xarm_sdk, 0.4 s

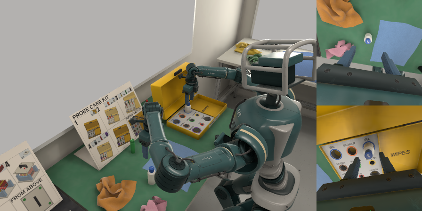R 510 -236 913, 1 -1 -100, 2 -100 1, 52. L 378 313 996, 1 1 -100, 0 -100 -1, 70. Base. Camera -109 931 1753, 49 -67 -56, -81 -59 0
right.set_servo_cartesian([510.3, -235.6, 913.3, 179.6, -0.8, 1.4])
right.set_gripper_position(401)
left.set_servo_cartesian([378.0, 313.0, 996.1, -179.6, -0.8, -0.2])
left.set_gripper_position(541)
base.move(0.0, 0.0, 0.0)

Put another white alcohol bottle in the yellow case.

right.set_servo_cartesian([498.5, -255.0, 974.9, 179.2, -5.1, 1.5])
right.set_gripper_position(551)
left.set_servo_cartesian([377.9, 312.9, 996.1, -179.6, -0.8, -0.2])
